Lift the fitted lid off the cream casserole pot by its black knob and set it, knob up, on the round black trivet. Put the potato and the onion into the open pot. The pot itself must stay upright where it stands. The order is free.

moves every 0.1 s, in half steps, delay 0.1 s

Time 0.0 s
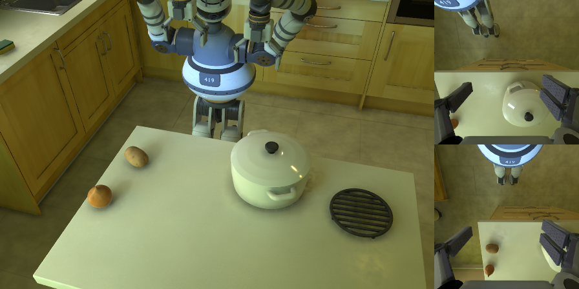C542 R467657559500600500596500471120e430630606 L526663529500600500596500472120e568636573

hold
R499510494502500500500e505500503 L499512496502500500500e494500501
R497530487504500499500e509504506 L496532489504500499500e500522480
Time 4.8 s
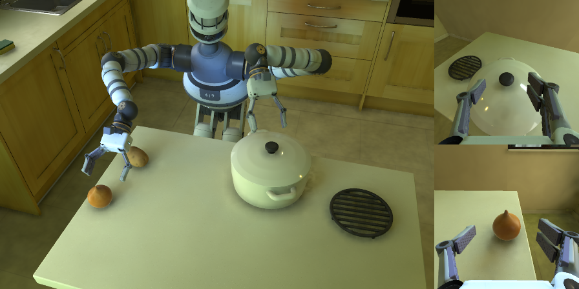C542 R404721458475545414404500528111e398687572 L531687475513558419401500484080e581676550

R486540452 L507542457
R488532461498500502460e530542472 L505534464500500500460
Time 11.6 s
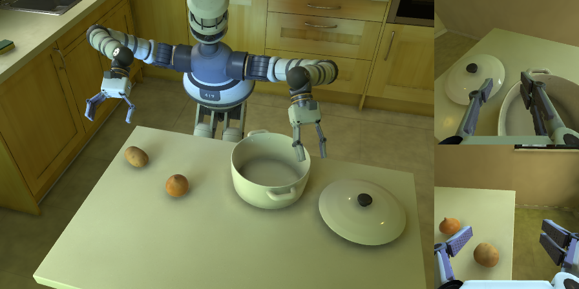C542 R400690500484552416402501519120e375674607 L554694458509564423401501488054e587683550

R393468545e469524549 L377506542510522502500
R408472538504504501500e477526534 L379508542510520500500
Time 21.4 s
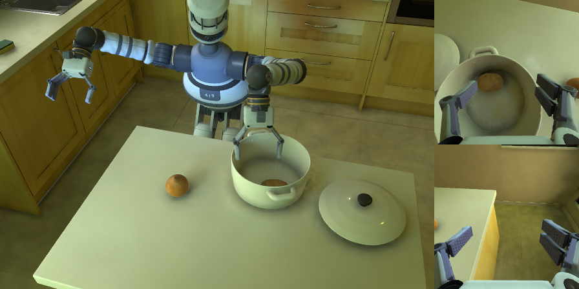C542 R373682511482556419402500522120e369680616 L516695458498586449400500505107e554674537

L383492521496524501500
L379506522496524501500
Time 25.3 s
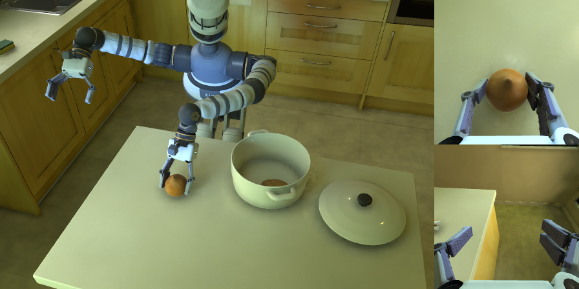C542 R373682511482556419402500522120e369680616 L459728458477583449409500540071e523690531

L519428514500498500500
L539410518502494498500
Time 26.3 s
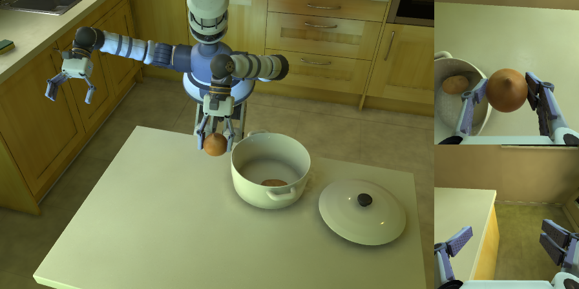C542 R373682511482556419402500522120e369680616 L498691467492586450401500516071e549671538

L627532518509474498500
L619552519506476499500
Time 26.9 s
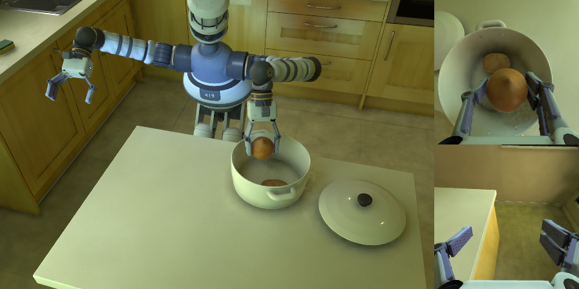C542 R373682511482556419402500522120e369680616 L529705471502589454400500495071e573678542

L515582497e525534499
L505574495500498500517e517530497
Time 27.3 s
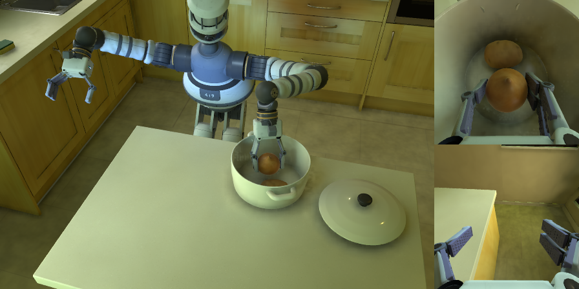C542 R373682511482556419402500522120e369680616 L533723471504589455400500491071e579687542

L500514500
hold
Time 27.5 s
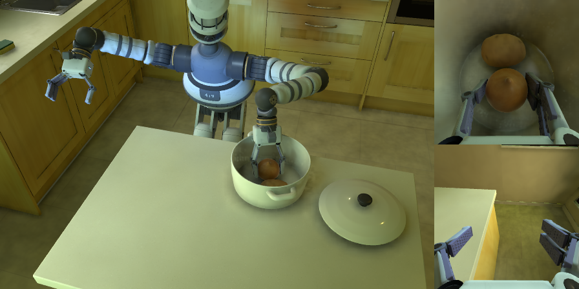C542 R373682511482556419402500522120e369680616 L533726470504589455400500491071e579687542

hold
hold
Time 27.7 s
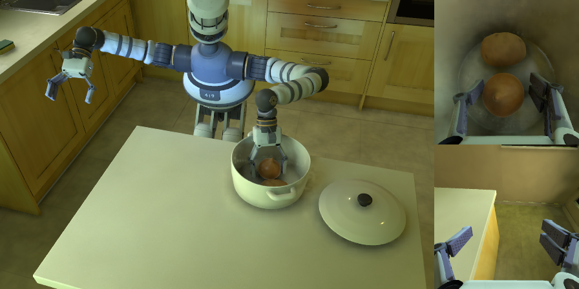C542 R373682511482556419402500522120e369680616 L533726471504589455400500491088e579687542

hold
hold
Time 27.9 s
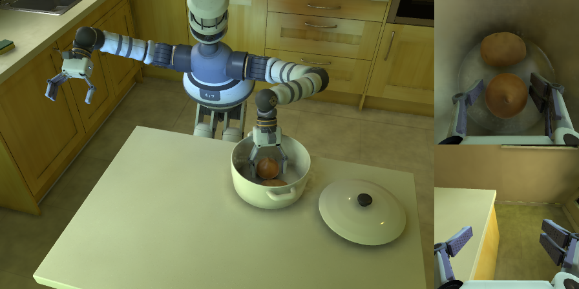C542 R373682511482556419402500522120e369680616 L533727471504589455400500491088e579687542

hold
hold
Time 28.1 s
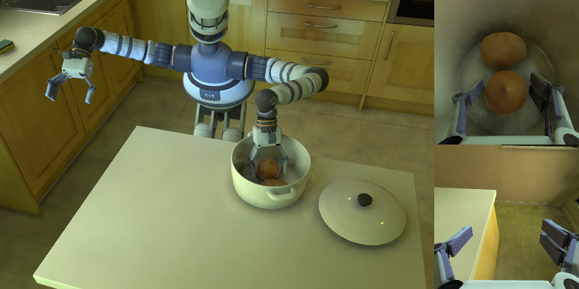C542 R373682511482556419402500522120e369680616 L533727471504589455400500491088e579687542

hold
hold
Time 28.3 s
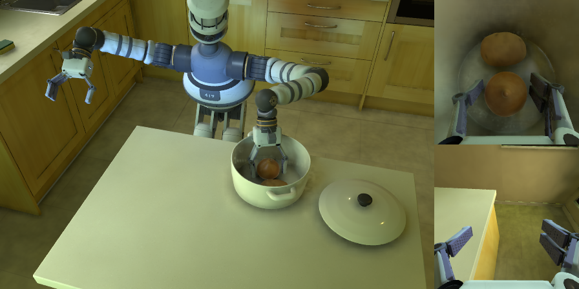C542 R373682511482556419402500522120e369680616 L533727471504589455400500491088e579687542

hold
hold
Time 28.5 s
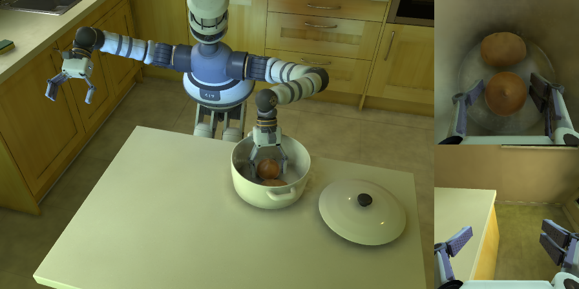C542 R373682511482556419402500522120e369680616 L533727471504589455400500491088e579687542

hold
hold
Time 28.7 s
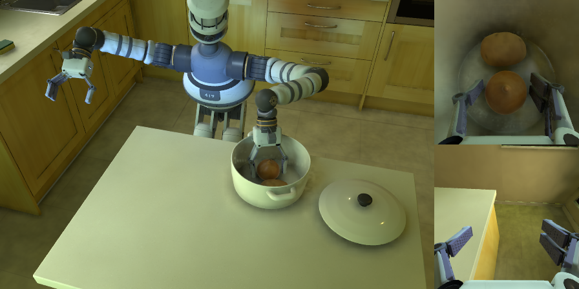C542 R373682511482556419402500522120e369680616 L533727471504589455400500491088e579687542

hold
L500498500
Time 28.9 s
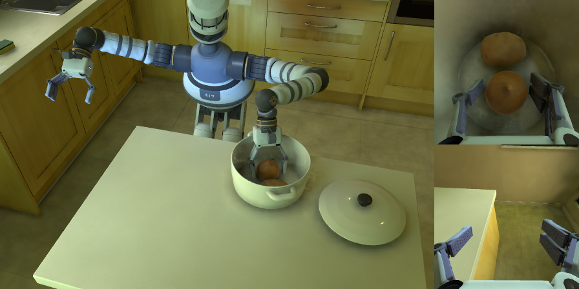C542 R373682511482556419402500522120e369680616 L533727471504589455400500491088e579687542

L500486502
L499468504
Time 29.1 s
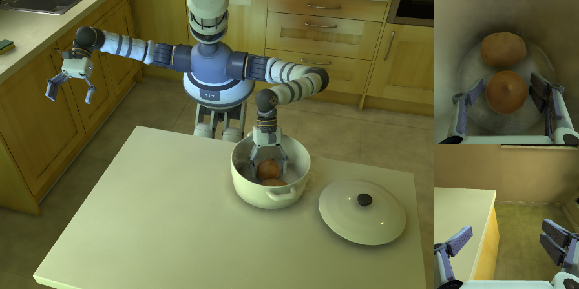C542 R373682511482556419402500522120e369680616 L533726471504589455400500491088e579687542

L499442506
L500422510500500500532
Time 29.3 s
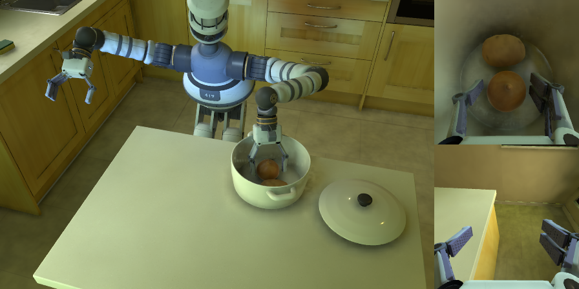C542 R373682511482556419402500522120e369680616 L533722471504589455400500491088e578685542

L500406518e486466507
L501400527e486464509
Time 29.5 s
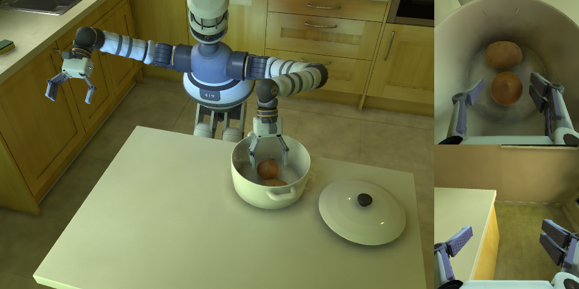C542 R373682511482556419402500522120e369680616 L533713472504589455400500492088e577681543

L501404535e487460514
L502412541e490462516
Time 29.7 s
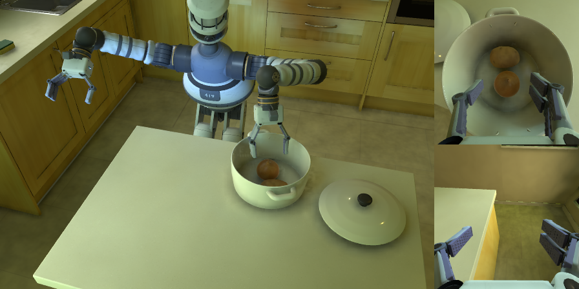C542 R373682511482556419402500522120e369680616 L533705475503589455400500492089e576679544

L502432539
L504446531
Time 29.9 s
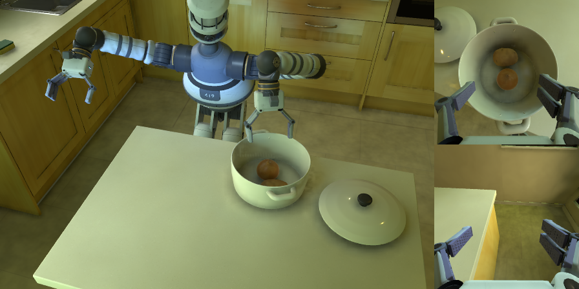C542 R373682511482556419402500522120e369680616 L533694480503589455400500492120e575674546

L504464521
L501476515
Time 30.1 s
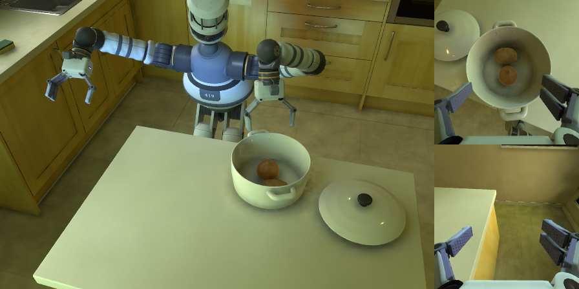C542 R373682511482556419402500522120e369680616 L534689483504589455400500492120e575672548

hold
L500496502
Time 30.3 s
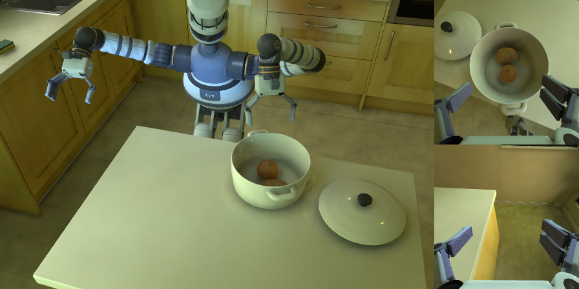C542 R373682511482556419402500522120e369680616 L534687484504589455400500492120e575671548

hold
hold
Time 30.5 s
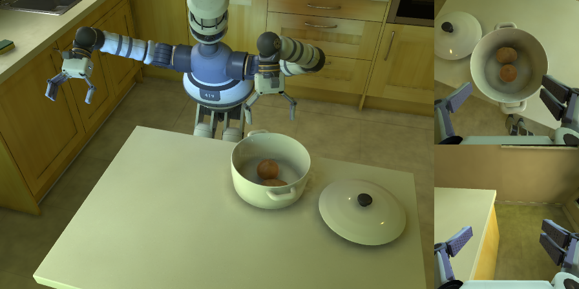C542 R373682511482556419402500522120e369680616 L534687484504589455400500491120e575671548

hold
hold
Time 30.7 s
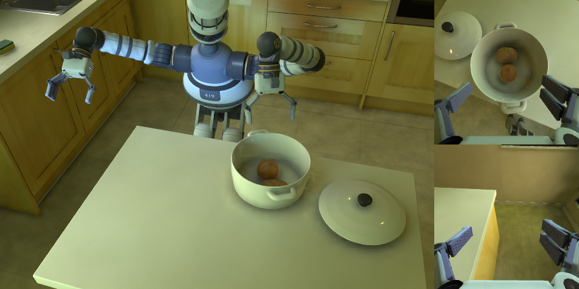C542 R373682511482556419402500522120e369680616 L534687484504589455400500491120e575671548

hold
hold
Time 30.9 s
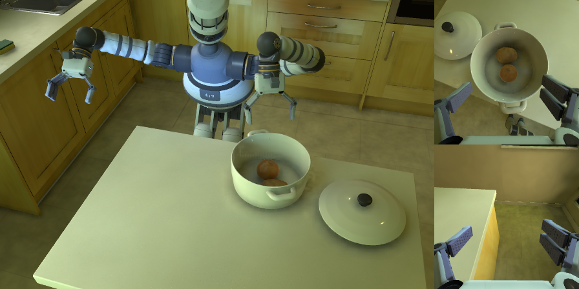C542 R373682511482556419402500522120e369680616 L534687484504589455400500491120e575671548

hold
hold
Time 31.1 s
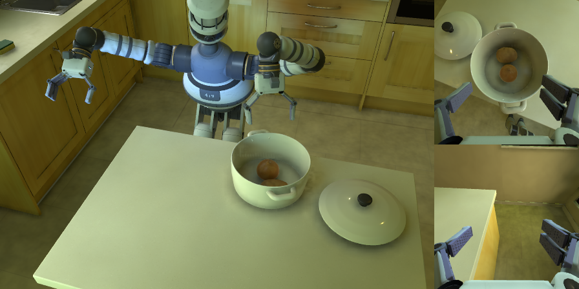C542 R373682511482556419402500522120e369680616 L534687484504589455400500491120e575671548

done
